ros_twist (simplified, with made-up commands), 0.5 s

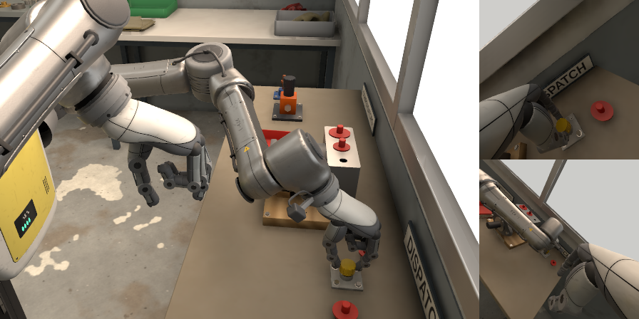R 435 -201 262, 0 0 -100, 100 9 0, 27, tips 14 21 134, 17 81 135, 7 47 80, -11 43 72. L 719 -128 39, 0 0 -100, -98 18 0, 11, tips 15 -30 134, 17 -68 135, 7 -47 78, -11 -43 69. Base. Camera 506 -654 595, 3 85 -53, 100 -4 -1

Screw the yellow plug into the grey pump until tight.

right_twist: {linear: {x: 0.000, y: 0.000, z: 0.000}, angular: {x: 0.00, y: 0.00, z: 0.00}}
right_gripper: {position: 0.027}
right_thumb: {thumb_x: 0.000, thumb_y: 0.000, thumb_z: 0.000}
right_index: {index_x: 0.000, index_y: 0.000, index_z: 0.000}
right_middle: {middle_x: 0.000, middle_y: 0.000, middle_z: 0.000}
right_ring: {ring_x: 0.000, ring_y: 0.000, ring_z: 0.000}
left_twist: {linear: {x: 0.006, y: 0.052, z: 0.144}, angular: {x: 0.00, y: 0.00, z: 0.50}}
left_gripper: {position: 0.000}
left_thumb: {thumb_x: 0.001, thumb_y: -0.013, thumb_z: -0.005}
left_index: {index_x: 0.002, index_y: 0.009, index_z: -0.006}
left_middle: {middle_x: 0.000, middle_y: -0.001, middle_z: -0.008}
left_ring: {ring_x: 0.000, ring_y: -0.002, ring_z: -0.010}
cmd_vel: {linear: {x: 0.000, y: 0.000}, angular: {z: 0.000}}
